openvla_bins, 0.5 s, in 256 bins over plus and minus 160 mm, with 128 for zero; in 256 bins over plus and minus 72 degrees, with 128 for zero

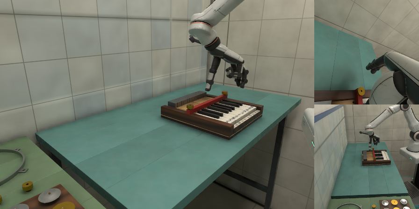R 304 -86 1002, 5 94 33, 96 -13 25, 136, tips 21 -16 175, 34 149 177, 9 148 178, -14 57 94, -30 56 85. Base. Camera 350, -1 -95 -31

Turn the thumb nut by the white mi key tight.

128 134 130 128 128 128 189 128 145 129 128 112 129 128 111 128 128 128 128 128 128 128 128 128 128
